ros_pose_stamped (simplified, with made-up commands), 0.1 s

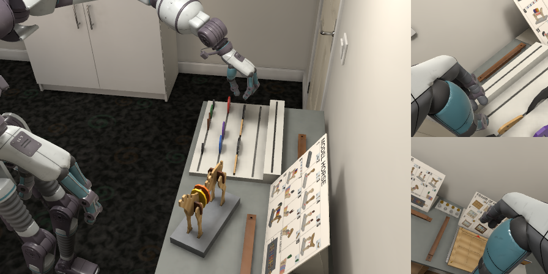R 599 -478 532, 0 0 -100, 100 0 0, 119, tips 21 -14 152, 30 130 154, 6 130 155. L 722 461 164, 4 -2 -100, -100 4 -4, 15, tips 21 -40 153, 34 -76 155, 9 -76 154. Base. Camera 1032 -919 1152, -24 72 -65, 95 30 -2
right_pose: {position: {x: 0.5994, y: -0.4783, z: 0.5322}, orientation: {x: 0.707, y: 0.708, z: 0.003, w: 0.000}}
right_gripper: {position: 0.1190}
right_thumb: {thumb_x: 0.0213, thumb_y: -0.0136, thumb_z: 0.1519}
right_index: {index_x: 0.0299, index_y: 0.1296, index_z: 0.1536}
right_middle: {middle_x: 0.0058, middle_y: 0.1303, middle_z: 0.1545}
left_pose: {position: {x: 0.7221, y: 0.4615, z: 0.1644}, orientation: {x: -0.694, y: 0.720, z: -0.018, w: 0.008}}
left_gripper: {position: 0.0151}
left_thumb: {thumb_x: 0.0209, thumb_y: -0.0402, thumb_z: 0.1530}
left_index: {index_x: 0.0339, index_y: -0.0758, index_z: 0.1548}
left_middle: {middle_x: 0.0090, middle_y: -0.0756, middle_z: 0.1542}
base: {forward: 0.0000, left: 0.0000, turn_left: 0.000}

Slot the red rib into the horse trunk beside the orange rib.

right_pose: {position: {x: 0.5996, y: -0.4784, z: 0.5331}, orientation: {x: 0.707, y: 0.708, z: 0.003, w: 0.001}}
right_thumb: {thumb_x: 0.0212, thumb_y: -0.0135, thumb_z: 0.1519}
right_index: {index_x: 0.0300, index_y: 0.1295, index_z: 0.1536}
left_pose: {position: {x: 0.6832, y: 0.5136, z: 0.1498}, orientation: {x: -0.741, y: 0.672, z: -0.013, w: 0.010}}
left_gripper: {position: 0.0153}
left_thumb: {thumb_x: 0.0212, thumb_y: -0.0403, thumb_z: 0.1531}
left_index: {index_x: 0.0339, index_y: -0.0757, index_z: 0.1548}
base: {forward: 0.0000, left: 0.0001, turn_left: 0.000}
